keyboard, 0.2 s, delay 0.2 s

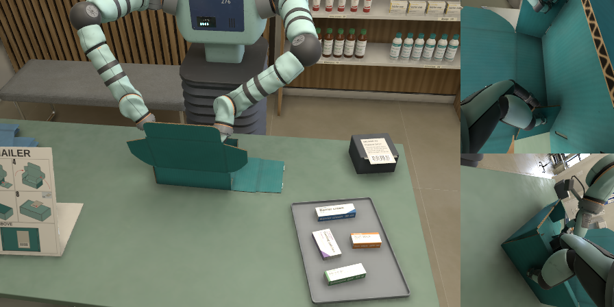R -251 934 1045, -5 95 -31, 99 0 -16, 4, tips 12 30 102, 17 46 105, 3 47 103. L -70 928 955, 30 86 -41, 80 1 60, 0, tips 10 -32 104, 18 -42 105, 3 -43 105. Base. Camera 967, -3 67 75, 100 4 0

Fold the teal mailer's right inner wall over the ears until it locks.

R> x4 thumb -1 -3 1 index 0 2 0 middle 1 1 0 L> z4 thumb 0 2 0 index 0 -2 0 middle 0 -2 1
